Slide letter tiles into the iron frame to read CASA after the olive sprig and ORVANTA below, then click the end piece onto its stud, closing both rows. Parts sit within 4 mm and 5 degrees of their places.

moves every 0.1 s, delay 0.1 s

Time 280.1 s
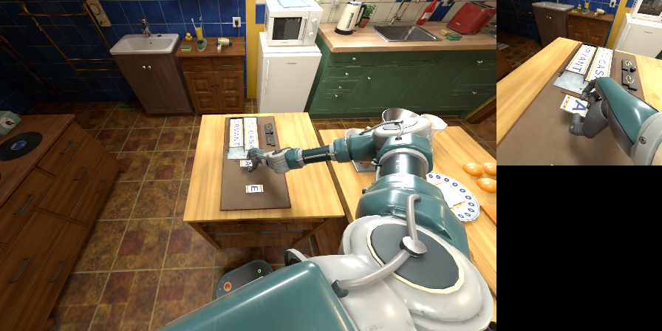C556 R498659360448585495494501600018t517523607i517569608m507544566r490540559l479540553e587569314 E478556

R469502530501501495500t499503498m500501499e461497525
R475503524501501491500t500504498i501494498r500501499l500501499e461493523
R483503516501501492500t499505498i501493498m500500498r500501498e470494516
R491503508501500495500i502492497l500501499e481498509
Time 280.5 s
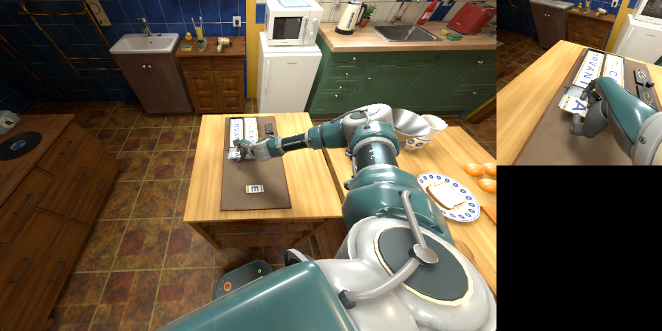C556 R484660374452588496495502600018t517523607i517569608m507545565r490542558l478541552e571569323 E478556

R497503502i501493497m500500498l500500499
Rt500502498i501495498m500500499
Ri500496498m500500501r500500501l501500500
Rl501499501
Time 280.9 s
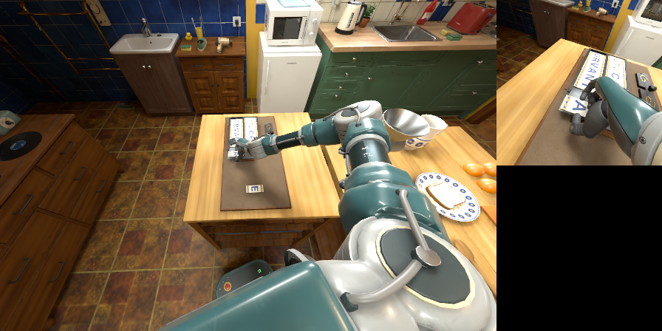C556 R483661375455589497495501600018t517523607i517569608m507545563r490543556l478542551e566568326 E478556

Rt500502499m500500502r500499502l501499502
R500502500500501500500
R500505500500502500500
R499508500500502500500
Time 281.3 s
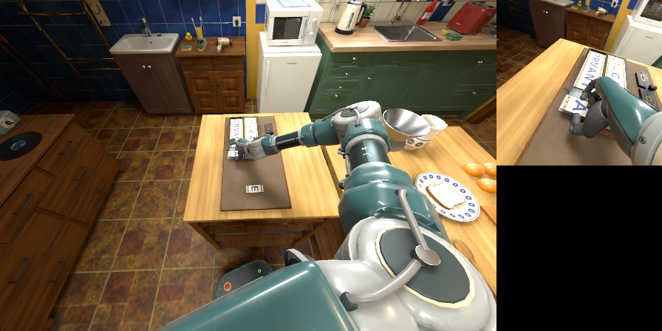C556 R483662376455589497496501600018t517523607i517569608m507545565r490542558l479541553e566568326 E478556

R499509500500502500500
R499508500
R500506499
R500503498
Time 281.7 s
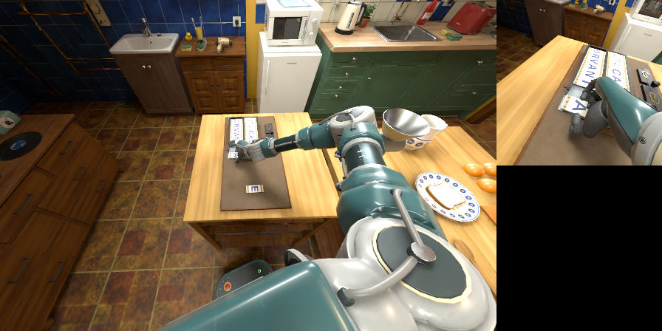C556 R483666376455589498498501600018t517523607i517569608m507545565r490542558l479541553e565571326 E478556

Ri501495499
Rt499504498i501494498r499501499l500501499
Ri501493498m500500499r499501498
Ri501495499
R500502499t500501500i500498500r500499500l500499500
R500502500t500499500i500501500m500500501r501499501l500499501
R500502501t500498500i500502500m500500501
R499501502t500498500i500503500
